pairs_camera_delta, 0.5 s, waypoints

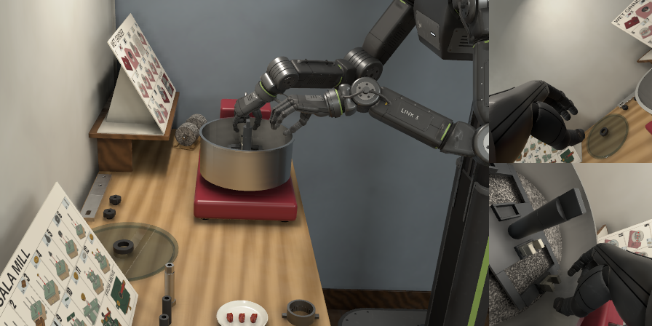R 4 -99 1755, -4 68 73, -98 13 -17, 24, tips 12 14 104, 13 64 105, 6 36 62, -8 33 55, -18 32 50. L 84 -82 1415, -61 73 31, 79 55 26, 22, tips 12 -22 104, 18 -57 106, 3 -57 106, -11 -58 102, -23 -59 92. Base. Camera 795, 5 -91 -40

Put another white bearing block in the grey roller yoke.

R: position x=+24 y=-114 z=+4 rotation rx=-3.1 ry=-4.3 rz=+12.8 thumb thumb_x=+0 thumb_y=+0 thumb_z=+0 middle middle_x=+0 middle_y=+0 middle_z=+0 ring ring_x=+0 ring_y=+0 ring_z=+0 little little_x=+0 little_y=+0 little_z=+0 | L: position x=+1 y=+0 z=+0 rotation rx=-0.1 ry=+0.0 rz=+0.0 index index_x=+0 index_y=+0 index_z=+0 middle middle_x=+0 middle_y=+0 middle_z=+0 little little_x=-1 little_y=+0 little_z=+0 | base forward=+0 left=+0 turn_left=+0.0
